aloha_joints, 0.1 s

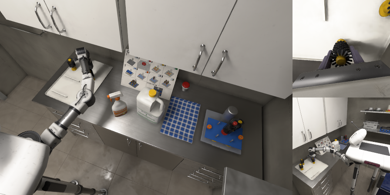R joints 26 94 -88 59 93 -95 116, 895 44 80, -1 0 -100, 99 14 -1, 53. Torso joints 674. Base. Camera 147 -569 1124, 52 10 -85, 23 -97 3
[0.450, 1.648, -1.528, 1.030, 1.623, -1.655, 2.016, 0.48, 0.674, 0.000, 0.000, 0.000]

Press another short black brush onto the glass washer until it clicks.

[0.450, 1.649, -1.528, 1.029, 1.623, -1.655, 2.016, 0.36, 0.674, 0.000, 0.000, 0.000]
